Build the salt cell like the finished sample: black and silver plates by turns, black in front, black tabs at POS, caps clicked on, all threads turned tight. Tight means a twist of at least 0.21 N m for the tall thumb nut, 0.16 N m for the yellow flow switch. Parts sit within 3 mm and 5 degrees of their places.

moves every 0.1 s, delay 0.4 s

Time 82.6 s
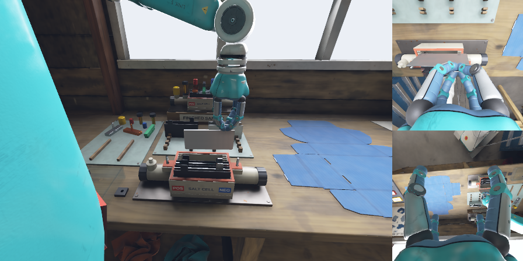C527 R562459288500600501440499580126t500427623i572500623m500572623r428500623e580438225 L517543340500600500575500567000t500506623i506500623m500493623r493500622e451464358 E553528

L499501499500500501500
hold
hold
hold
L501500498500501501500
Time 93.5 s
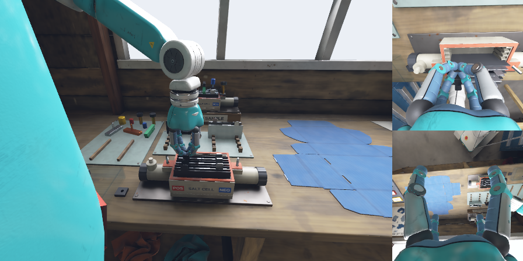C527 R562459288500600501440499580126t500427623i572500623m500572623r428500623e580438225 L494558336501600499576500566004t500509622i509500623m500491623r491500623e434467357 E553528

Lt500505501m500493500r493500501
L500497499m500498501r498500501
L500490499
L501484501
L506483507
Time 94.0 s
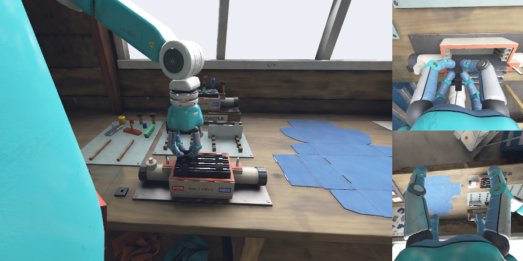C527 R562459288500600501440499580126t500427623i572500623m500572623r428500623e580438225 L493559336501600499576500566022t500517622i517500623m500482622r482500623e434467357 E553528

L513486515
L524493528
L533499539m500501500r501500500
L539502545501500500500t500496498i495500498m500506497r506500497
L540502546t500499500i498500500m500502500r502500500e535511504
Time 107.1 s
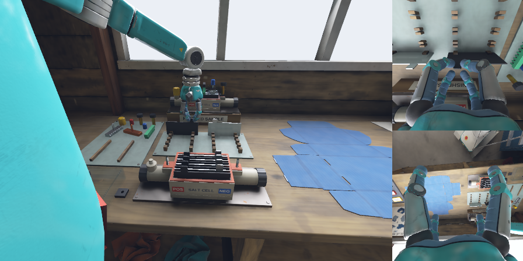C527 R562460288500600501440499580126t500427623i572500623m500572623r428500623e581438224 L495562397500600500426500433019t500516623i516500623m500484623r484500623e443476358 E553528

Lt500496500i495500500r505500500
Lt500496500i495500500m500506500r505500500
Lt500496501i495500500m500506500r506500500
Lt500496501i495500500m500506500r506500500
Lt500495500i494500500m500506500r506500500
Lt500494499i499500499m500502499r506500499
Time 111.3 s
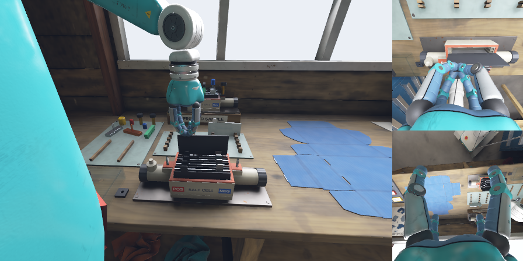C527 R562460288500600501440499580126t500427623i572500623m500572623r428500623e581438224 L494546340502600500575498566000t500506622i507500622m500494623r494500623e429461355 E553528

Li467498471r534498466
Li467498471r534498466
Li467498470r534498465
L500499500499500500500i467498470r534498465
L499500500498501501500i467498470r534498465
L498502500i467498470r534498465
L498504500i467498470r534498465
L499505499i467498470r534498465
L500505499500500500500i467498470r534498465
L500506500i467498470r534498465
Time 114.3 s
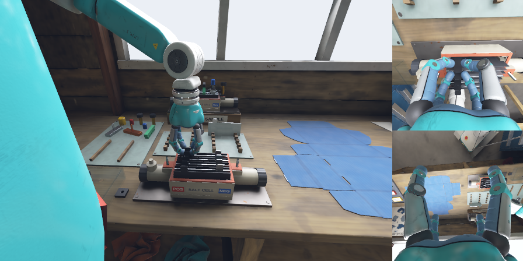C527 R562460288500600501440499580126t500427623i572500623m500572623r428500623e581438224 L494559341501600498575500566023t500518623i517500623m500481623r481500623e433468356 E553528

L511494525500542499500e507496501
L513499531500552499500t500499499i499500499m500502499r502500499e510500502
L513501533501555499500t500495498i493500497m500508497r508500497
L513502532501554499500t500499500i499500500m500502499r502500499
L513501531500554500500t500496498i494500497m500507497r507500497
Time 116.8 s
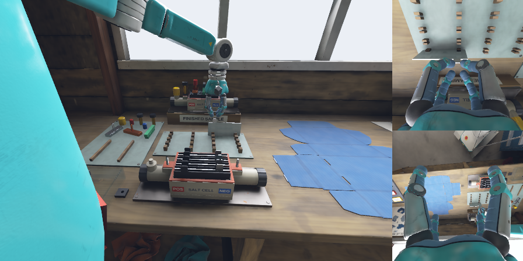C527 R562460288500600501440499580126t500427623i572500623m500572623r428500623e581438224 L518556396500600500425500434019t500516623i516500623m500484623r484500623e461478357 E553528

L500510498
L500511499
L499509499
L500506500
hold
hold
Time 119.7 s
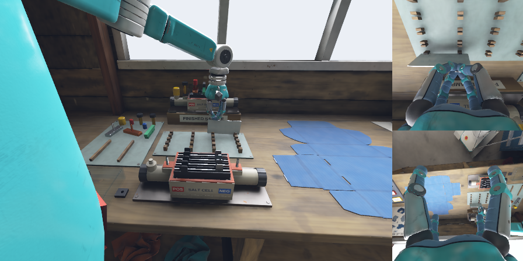C527 R562460288500600501440499580126t500427623i572500623m500572623r428500623e581438224 L518559395500600500426500433000t500506622i506500622m500493622r493500622e462480357 E553528

L497492468500446500500e488485501
L497492468500446499500
L496492468500446500500
L496492468500446500500
L497492468500446500500
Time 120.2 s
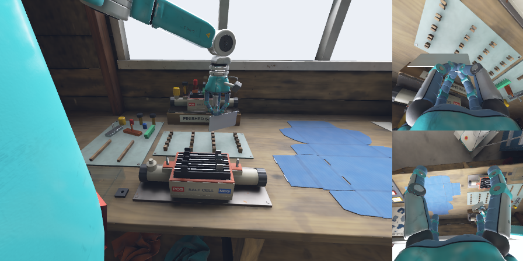C527 R562460288500600501440499580126t500427623i572500623m500572623r428500623e581438224 L517550382500600501493501400000t500506622i506500622m500493622r493500622e453470358 E553528

L497492468500446500500
L497492469500446500500
L497492469500447500500e499491499
L497492468501446500500e501491499
L497492467501445500500e499497500
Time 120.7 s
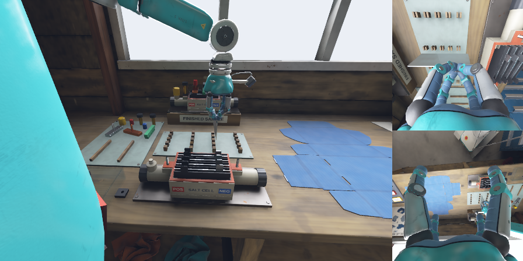C527 R562460288500600501440499580126t500427623i572500623m500572623r428500623e581438224 L516547366500600500575500433000t500506622i506500622m500493622r493500622e449466358 E553528

L497494471500450500500e501498500
L497498475500457500500e504501500
L498503483500472500500e504503500
L499506492500487500500
L500505498
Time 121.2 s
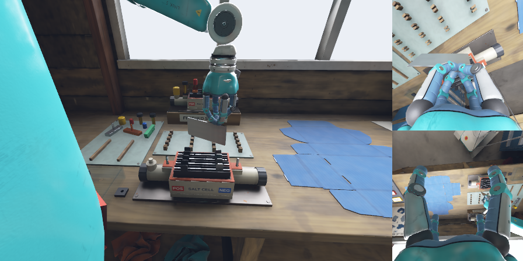C527 R562460288500600501440499580126t500427623i572500623m500572623r428500623e581438225 L514543349500600501596500528000t500506622i506500622m500493622r493500622e448463358 E553528

L499501499500499500500
hold
hold
hold
hold
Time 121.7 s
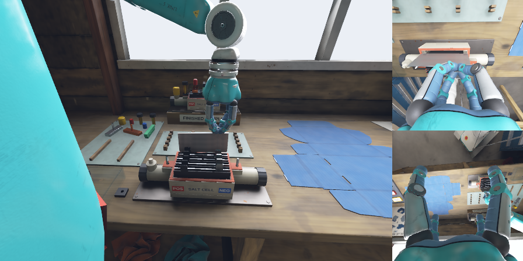C527 R562460288500600501440499580126t500427623i572500623m500572623r428500623e581438224 L514545341500600500575500566000t500506622i506500622m500493622r493500622e449464358 E553528

L500501499499500502500
L501503499498501503500
L501505499
L500506500
L500505500
L500504499
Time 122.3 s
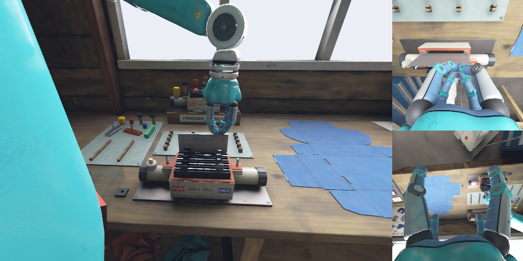C527 R562460288500600501440499580126t500427623i572500623m500572623r428500623e581438225 L514546341498600499575502566000t500506622i506500622m500493622r493500622e450464358 E553528

L500508499
L499513500
L499516500
L499516499
L499513499
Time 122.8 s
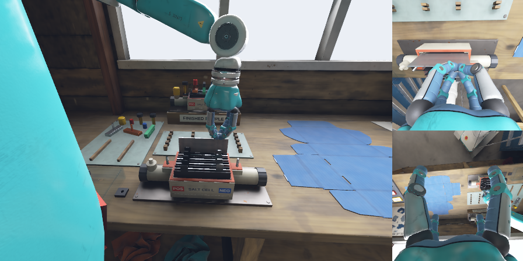C527 R562460288500600501440499580126t500427623i572500623m500572623r428500623e581438225 L514550341497600499575503566000t500506622i506500622m500493622r493500622e452466358 E553528

L499509500t500482487i473500478m501527479r526500480
L499503501t500494496i490500494m500510494r510500494
L499500501t500501500i501500500m500499500r499500500
Lt500502500i502500500m500498500r498500500
Lt500503500i503500500m500497500r497500500
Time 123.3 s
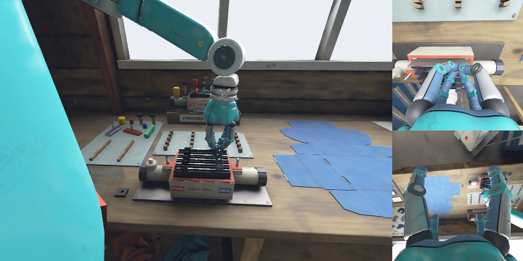C527 R562460288500600501440499580126t500427623i572500623m500572623r428500623e581438224 L514558341497600498575503566000t500506622i506500622m500493622r493500622e453471358 E553528

Lt500503499i503500499m500497499r496500499
Lt500508500i509500500m500492500r491500500
Lm500491500r490500501
L500498500t500505501i506500501m500494501r495500501
L500494500
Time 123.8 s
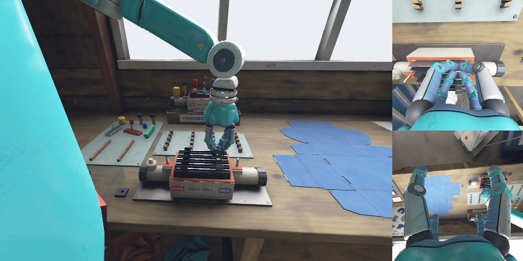C527 R562460288500600501440499580126t500427623i572500623m500572623r428500623e581438224 L514559342497600498575503566008t500510622i510500623m500489623r489500622e453471358 E553528

L499486500
L494483504
L487486511m500501500
L476493521t500508500i508500500m500493500r492500500
L464501532500501500500
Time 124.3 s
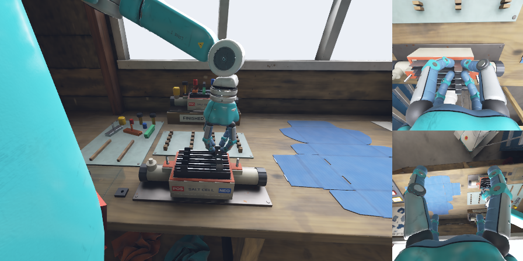C527 R562460288500600501440499580126t500427623i572500623m500572623r428500623e581438224 L514557342497600498575503566022t500517623i517500623m500482623r482500623e452470358 E553528

L456505539500501499500
L453506541500501499500e464491493
L453506541500501499500t500501500e468490492
L453507541501501499500m500499500e473493492
L452507542501501499500
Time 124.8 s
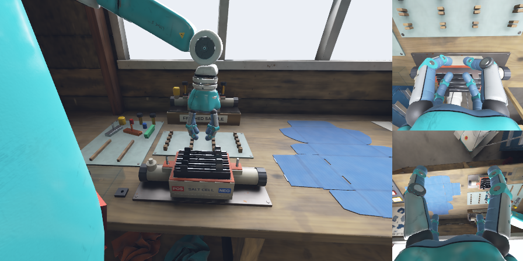C527 R562460288500600501440499580126t500427623i572500623m500572623r428500623e581438224 L502554353497600499576503565034t500524623i523500623m500477623r476500623e441466358 E553528

L453506542
L454506541501501499500
L455506540501502499500
L460505536
L467504530
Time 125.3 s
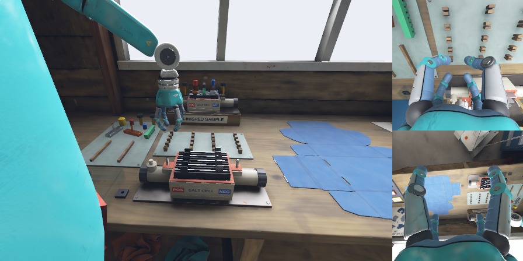C527 R562460288500600501440499580126t500427623i572500623m500572623r428500623e581439224 L474560379499600499577501564038t500526623i525500623m500474623r474500623e422463353 E553528

L477502521
L485501513
L492500507
hold
L499499500
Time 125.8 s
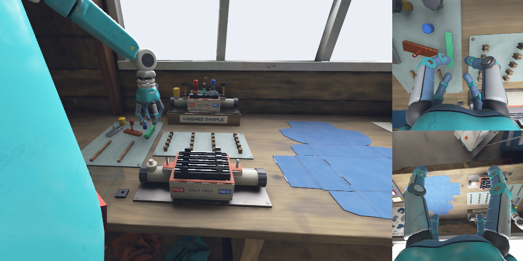C527 R562460288500600501440499580126t500427623i572500623m500572623r428500623e581439224 L455563396500600500578500563038t500526623i525500623m500474623r474500623e419464352 E553528

hold
L500499499500501500500
hold
hold
L499507499
L498515499
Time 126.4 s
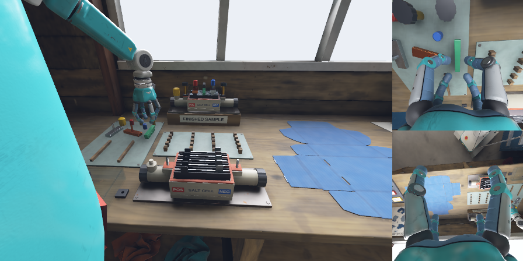C527 R562460288500600501440499580126t500427623i572500623m500572623r428500623e581439224 L452563399499600500579500562038t500526623i525500623m500474623r474500623e419465352 E553528

L498521499
L498522500
L499518500
L499512500
L500505499
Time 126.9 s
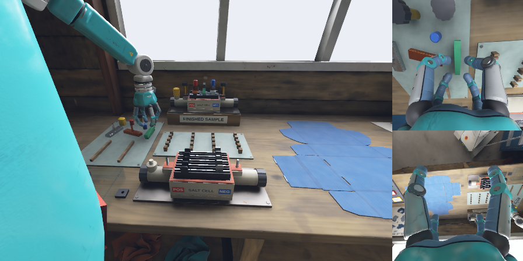C527 R562460288500600501440499580126t500427623i572500623m500572623r428500623e581439224 L452569399500600500579500562038t500526623i525500623m500474623r474500623e420469353 E553528

hold
hold
Lt500496500i496500500m500505500r503500500
Lt500495500i495500500r504500500
Lt500495500i495500500m500505500
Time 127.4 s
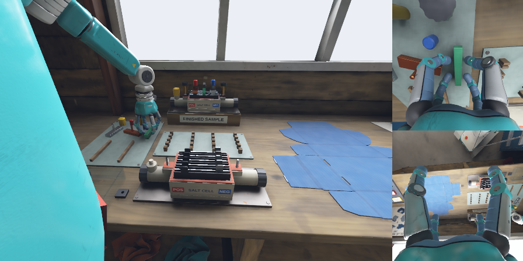C527 R562460288500600501440499580126t500427623i572500623m500572623r428500623e581439224 L452575399499600500579500562038t500526623i525500623m500474623r474500623e422473354 E553528

Lt500495500i495500500m500506500r504500500
Lt500495500i495500500m500506500r504500500
Lt500495500i495500500m500506500r504500500
Lt500497500i494500500m500506500r504500501
Lt500501499i500500499m500501499r504500500
Lt500496498i494500497m500506497r504500498
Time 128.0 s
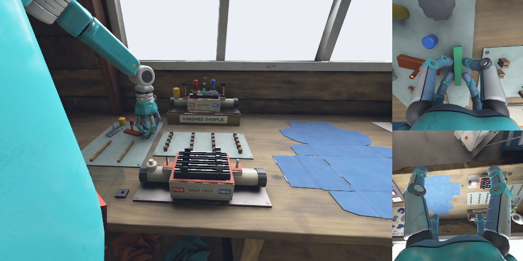C527 R562460288500600501440499580126t500427623i572500623m500572623r428500623e581439224 L452575399499600500579500562027t500520623i520500623m500480623r478500623e422473354 E553528

Lt500490495i487500493m500513493r511500494
Lt500485493i480500489m500520489r517500490
Lt500486493i480500489m500520489r518500490
Lr517500491
Li481500490
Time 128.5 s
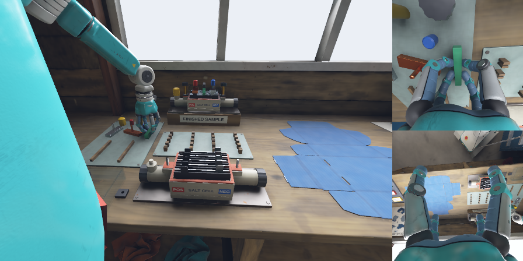C527 R562460288500600501440499580126t500427623i572500623m500572623r428500623e581439224 L452575399499600500579500562020t500517623i517500623m500484623r482500623e422473354 E553528

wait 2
L500491500
L501482498
L507474489
L515471478
L525474466500499500500
L532480457
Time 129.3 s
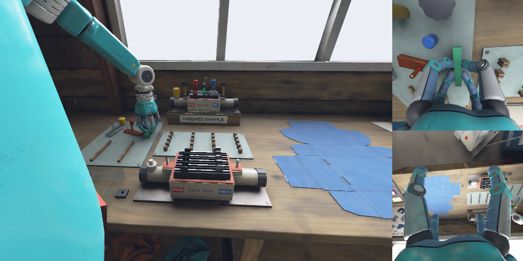C527 R562460288500600501440499580126t500427623i572500623m500572623r428500623e581439224 L452574399499600500579500562017t500516623i515500623m500486623r483500622e422472353 E553528

L535483454500499500500e500488498
L536484454500498500500e506491501
L536484453
L536483453
L535483453499499500500
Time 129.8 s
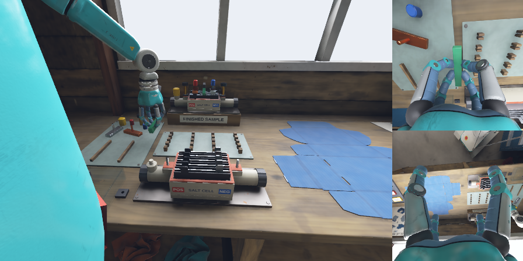C527 R562460288500600501440499580126t500427623i572500623m500572623r428500623e581439224 L462562385500600500578500562017t500516623i515500623m500486623r483500622e417462351 E553528

L536483453499498500500
L536484454500498500500
L535485454
L532489458500499500500e534507509
L527495464e533507508
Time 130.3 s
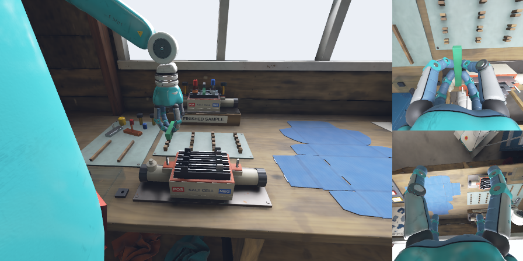C527 R562460288500600501440499580126t500427623i572500623m500572623r428500623e581438224 L484552357500600500577500564017t500516623i515500623m500486623r483500622e424460353 E553528

L519508474e529511506
L511519484499499500500
L505519493i482501490r517501491
L501512498
L499505499i482501490r517501491
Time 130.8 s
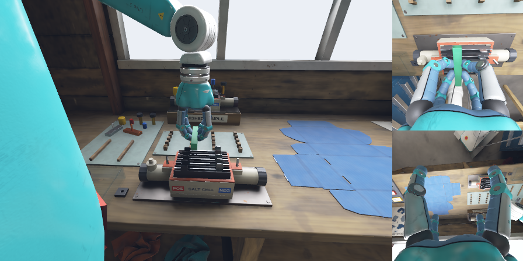C527 R562460288500600501440499580126t500427623i572500623m500572623r428500623e581438225 L500547336500600501575500566017t500516623i515500623m500486623r483500622e438463357 E553528

Li482501490r517501491
L500499500i482501490r517501491
Li482501490r517501491
Li482501490r517501491
Li482501490r517501491
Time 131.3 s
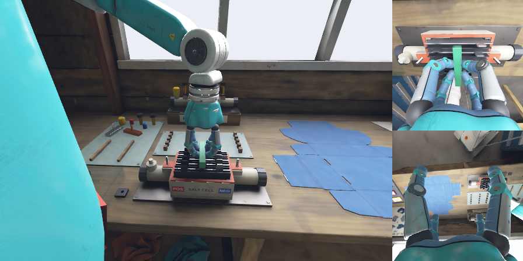C527 R562460288500600501440499580126t500427623i572500623m500572623r428500623e581438224 L503555332500600499575501566016t500516623i515500623m500486623r483500622e444468358 E553528

Li482502490r517502491
Li482502490r517502491
L499499500501500500500i482502490r517502491
L499499500501501500500i482502490r517502491
L500500499501503500500i482502490r517502491
L500501499i482502490r517502491
L499502499i482502490r517502491
L499503500i482502490r517502491
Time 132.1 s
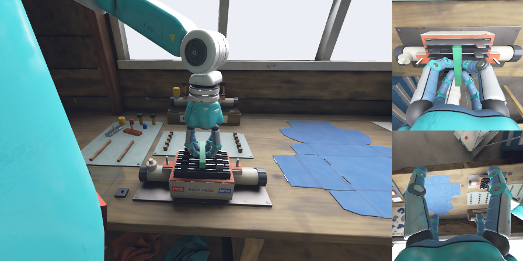C527 R562460288500600501440499580126t500427623i572500623m500572623r428500623e581438224 L503555332500600500575500566016t500516623i515500623m500486623r483500622e444468358 E553528

L500504500i482502490r517502491
L500504499i482502490r517502491
L499503499t500490495i486502493m500514493r513502494
L499501500t500496498i495501498m500505498r505501498
L500500500t500501500i501500500m500499500r499500500
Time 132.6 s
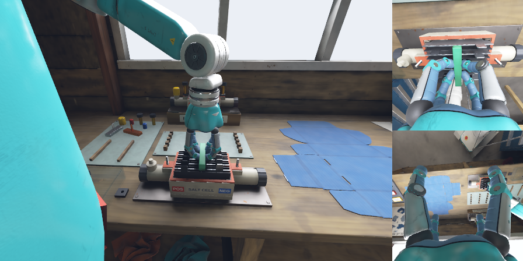C527 R562460288500600501440499580126t500427623i572500623m500572623r428500623e581438224 L504557332500600501577500564016t500516623i515500623m500486623r483500622e445469358 E553528

L500499499t500502500i502500500m500498500r498500500
Lt500503500i503500500m500497500r497500500
Lt500504500i504500500m500496500r496500500
Lt500506500i506500500m500493500r494500500
Lt500504500
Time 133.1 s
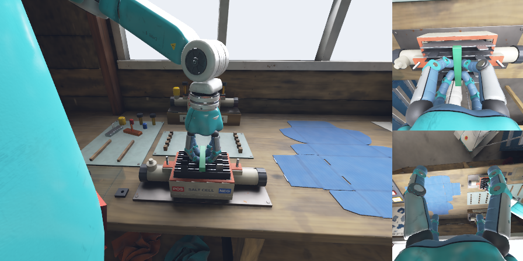C527 R562460288500600501440499580126t500427623i572500623m500572623r428500623e581438224 L504558332500600501577500564021t500518623i518500623m500484623r481500622e446471358 E553528

Li503500500m500496500r499500501
hold
hold
hold
L499490500
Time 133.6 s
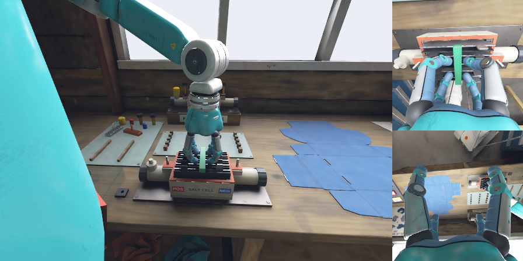C527 R562460288500600501440499580126t500427623i572500623m500572623r428500623e581438224 L504558332500600501577500564034t500524623i524500623m500476623r476500623e446471358 E553528

L498481501
L491477507500496500500
L482479516500491500500t500496500i496500500m500505500r505500500
L470490527500485500500i495500500
L460502537500481500500t500496500i495500500m500505500r505500500
L455507542500478500500t500498499i496500498m500504498r504500498
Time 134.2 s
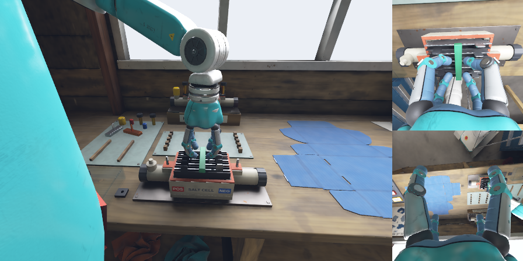C527 R562460288500600501440499580126t500427623i572500623m500572623r428500623e581438224 L503553332500600501576500565034t500524623i524500623m500476623r477500623e444468358 E553528

L454508543500478500500t500493498i490500496m500510496r511500496
L454508544500478500500t500499500i497500499m500503499r504500499
L453508544500477499500t500495498i492500497m500508497r508500497
L453508544500477499500t500502501i504500502m500496502r495500502
L454508544500477500500
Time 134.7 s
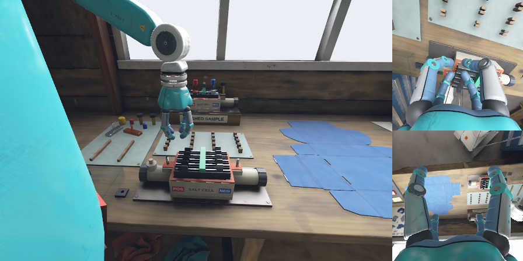C527 R562460288500600501440499580126t500427623i572500623m500572623r428500623e581438224 L484552351499600501551500586023t500519622i518500622m500482622r483500622e425461353 E553528

L454508544500477500500t500503502
L455507543500478500500
L455507543501479500500
L458507540501480500500e504506504
L464506534500482500500e507506505
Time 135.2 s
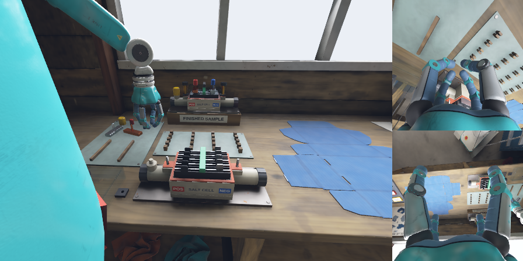C527 R562460288500600501440499580126t500427623i572500623m500572623r428500623e581438225 L459557376500600500510500599020t500517622i516500622m500484622r484500622e412457347 E553528

L473504527500486500500e506509505
L481502518501491500500
L488501510501495500500
L494500504500497500500
L498499501
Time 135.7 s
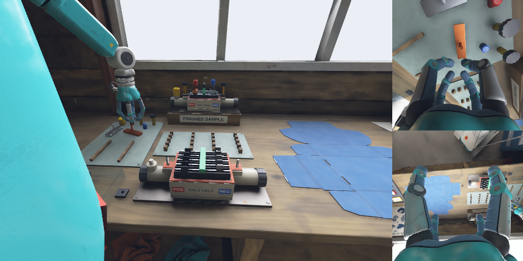C527 R562460288500600501440499580126t500427623i572500623m500572623r428500623e581438224 L437562397500600500473500596022t500518623i518500623m500483623r483500623e412459348 E553528

hold
hold
L500499499
hold
hold
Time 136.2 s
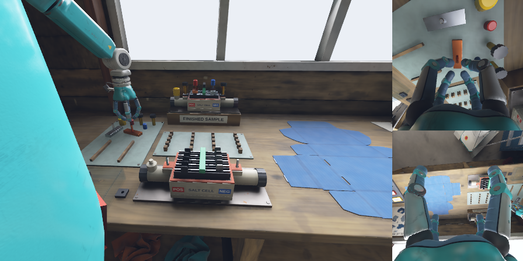C527 R562460288500600501440499580126t500427623i572500623m500572623r428500623e581439224 L432562401500600500466500594022t500518623i518500623m500483623r483500623e413462349 E553528

hold
hold
L500499499
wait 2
L500508498
L500516498500499500500
L500521498
L500522500
L499518500
L499512500
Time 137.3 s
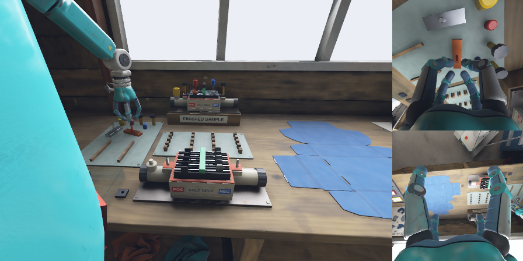C527 R562460288500600501440499580126t500427623i572500623m500572623r428500623e581439225 L433564401500600500466500594022t500518623i518500623m500483623r483500623e414463349 E553528

L500505499
hold
L500499500
Lt500495500i497500500m500503500r504500500
Li496500500m500504500
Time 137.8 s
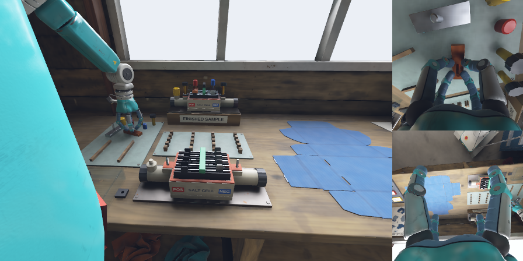C527 R562460288500600501440499580126t500427623i572500623m500572623r428500623e581439224 L433575400500600500465500594022t500518623i518500623m500483623r483500623e417470351 E553528

Lt500495500i496500500m500504500r505500500
Lt500495500i496500500m500505500r505500500
Lt500495500i496500500m500505500r505500500
Lt500495500i496500500m500505500r505500500
Lt500499500i495500500m500505500r505500500
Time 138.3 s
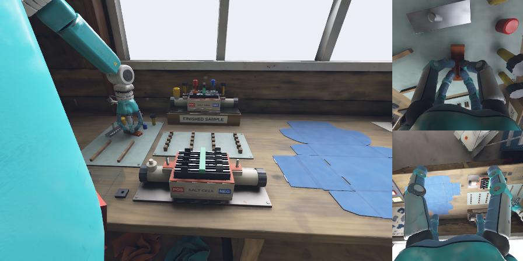C527 R562460288500600501440499580126t500427623i572500623m500572623r428500623e581439224 L433575400500600500465500594015t500514623i515500623m500485623r486500623e417470351 E553528

Li495500500m500505500r506500500
Lt500501499i497500500m500500499r500500499
Lt500493496i493500495m500508495r508500495
Lt500488494i486500491m500515491r516500490
Lt500485492i481500487m500520487r521500486
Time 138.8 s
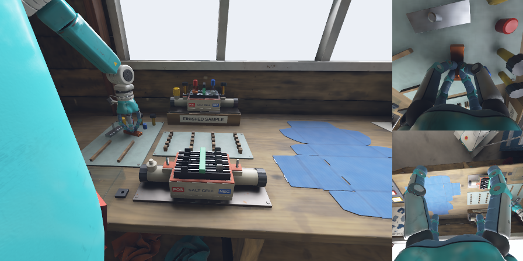C527 R562460288500600501440499580126t500427623i572500623m500572623r428500623e581439225 L433575401500600500465500594006t500510624i510500624m500490624r491500624e417470351 E553528

Lr520500487
Lm500520487
hold
hold
L500490499
L501481497500501500500
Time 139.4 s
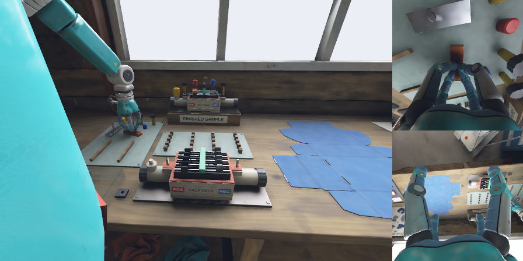C527 R562460288500600501440499580126t500427623i572500623m500572623r428500623e581439224 L433575400500600500465500594002t500507622i509500623m500491623r493500623e417470351 E553528

L508474489501505500500
L517473478500510500500
L528477467500516500500
L536483459500521500500
L539486455500523500500i482499488r518499488
L540486453499523500500
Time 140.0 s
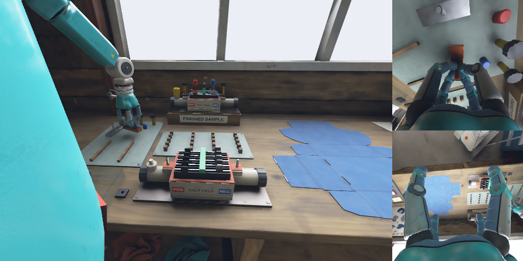C527 R562460288500600501440499580126t500427623i572500623m500572623r428500623e581439224 L437566396500600501472499596002t500507623i509500623m500491623r493500623e413462349 E553528

L539486454499522500500
L540486454500523500500i482499488m501520487r518499488
L540486454500523500500i482499489m501520487r518499488
L540486454499523500500i482498489m501520487r518498488
L539486454499523500500i482498489m501520487r518498488e520504511
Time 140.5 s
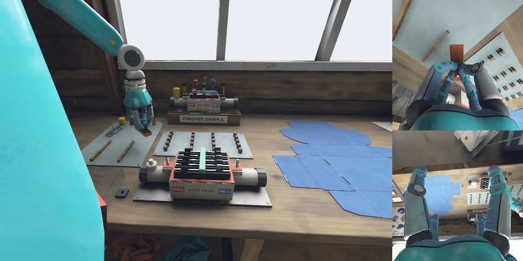C527 R562460288500600501440499580126t500427623i572500623m500572623r428500623e581439224 L458558372500600500514500599002t500507623i509500622m500491623r493500623e410456346 E553528

L539486455500523500500i482498488r518498488
L537487457500521500500i482498488r518498488
L533489461500519500500i482498488m501520486r518498488
L528492468500516500500i482498489m501520487r518498488
L520496476499512500500i482498489m501520487r518498488
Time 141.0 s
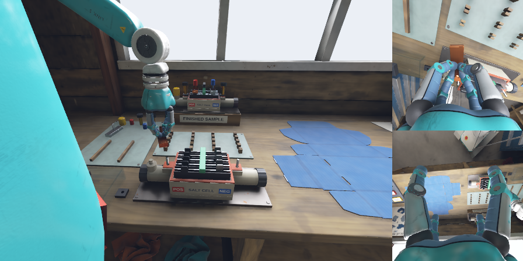C527 R562460288500600501440499580126t500427623i572500623m500572623r428500623e581438224 L478552349500600500551500586002t500507623i509500623m500491623r493500623e416457349 E553528

L511502486499507500500i482498489m501520487r518498488
L504506494500503499500i482498489m501520487r518498488
L501505498i482498489m501520487r518498488
Li482497489m501520487r518497488
Li482497489m501520488r518497489
